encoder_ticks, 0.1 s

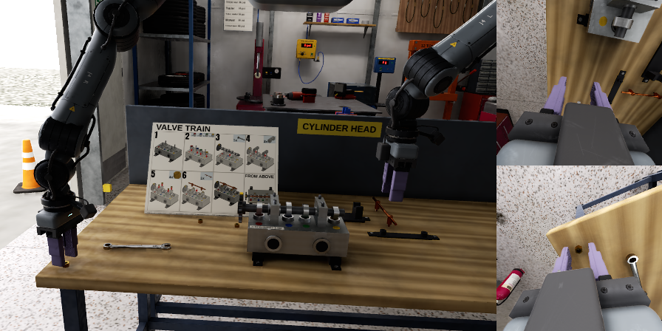R joints 39 37 -113 29 -25 17 -158, 355 -526 26, 0 0 -100, -99 17 0, 34. L joints 67 44 -125 111 -45 -31 58, 276 231 200, 0 0 -100, -100 0 0, 46. Torso joints 716. Base. Camera 1118 -81 495, -96 -3 -28, -5 100 4
2493,2465,759,2375,1768,2242,255,34,2816,2554,626,3310,1537,1692,2713,46,716,0,0,2048

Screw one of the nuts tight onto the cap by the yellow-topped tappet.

2476,2415,688,2289,1814,2302,317,34,2816,2553,626,3310,1537,1692,2713,46,716,0,0,2048
